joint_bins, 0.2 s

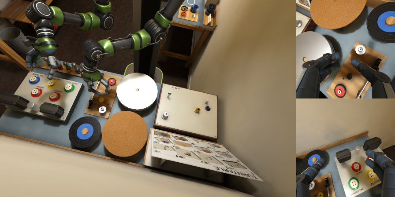R joints 29 5 122 47 -86 76, 589 -388 328, 72 -25 -64, -32 -95 0, 90, tips 0 -54 145, 12 53 146, -12 53 146. L joints -45 28 76 -10 -71 149, 567 -142 184, 28 39 -88, 42 -87 -25, 23, tips 0 21 145, 12 -19 146, -12 -19 146. Torso joints 725. Base. Camera 862 110 889, -41 0 -91, -19 98 9

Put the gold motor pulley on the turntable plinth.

128 128 128 128 128 128 182 128 128 128 128 128 128 128 128 128 128 128 128 128 128 128 47 128 128 128 128 128 128 128 128 128 114 128 128 128
